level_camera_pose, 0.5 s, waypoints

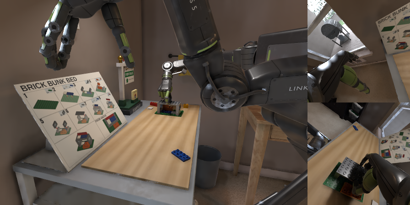R 90 270 964, 10 99 -5, -31 -2 -95, 36, tips 15 12 111, 16 82 112, 7 46 63, -10 43 56, -22 42 51. L -100 11 299, 0 100 0, 100 0 9, 96, tips 15 12 123, 21 -106 124, 4 -106 125, -13 -107 122, -28 -104 102. Base. Camera 348, 0 27 96, 100 0 0
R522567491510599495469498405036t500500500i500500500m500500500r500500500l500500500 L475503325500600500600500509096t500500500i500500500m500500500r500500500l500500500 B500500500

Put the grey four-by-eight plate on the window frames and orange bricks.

R524572491510599495469498405021t500507500i500492500m500499501l500499501
